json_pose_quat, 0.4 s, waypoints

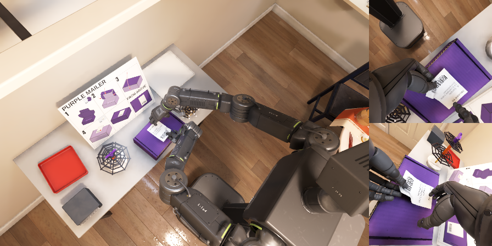R 609 -46 125, -7 -20 -98, 31 93 -21, 62, tips 12 2 104, 18 76 106, 3 76 105, -11 77 103, -23 77 91. L 535 -15 108, 83 6 -56, 56 -9 82, 0, tips 13 -34 105, 18 -44 106, 4 -41 105, -10 -38 102, -23 -40 91. Base. Camera 382 293 1194, 11 -35 -93, -76 -64 15
{"right": {"position": [0.609, -0.046, 0.125], "rotation": [0.020, -0.161, -0.981, 0.105], "gripper": 0.062, "thumb": [0.012, 0.002, 0.104], "index": [0.018, 0.076, 0.106], "middle": [0.003, 0.076, 0.105], "ring": [-0.011, 0.077, 0.103], "little": [-0.023, 0.077, 0.091]}, "left": {"position": [0.535, -0.015, 0.108], "rotation": [0.297, 0.641, 0.606, 0.366], "gripper": 0.000, "thumb": [0.013, -0.034, 0.105], "index": [0.018, -0.044, 0.106], "middle": [0.004, -0.041, 0.105], "ring": [-0.010, -0.038, 0.102], "little": [-0.023, -0.040, 0.091]}, "base": [0.000, 0.000, 0.000]}

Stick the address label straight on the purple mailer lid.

{"right": {"position": [0.608, -0.041, 0.094], "rotation": [0.017, -0.161, -0.981, 0.105], "middle": [0.003, 0.077, 0.105], "ring": [-0.011, 0.077, 0.102], "little": [-0.023, 0.079, 0.091]}, "left": {"position": [0.535, -0.016, 0.108], "rotation": [0.297, 0.641, 0.605, 0.366], "thumb": [0.011, -0.042, 0.102], "index": [0.018, -0.040, 0.104], "middle": [0.004, -0.036, 0.103], "ring": [-0.010, -0.039, 0.102]}}
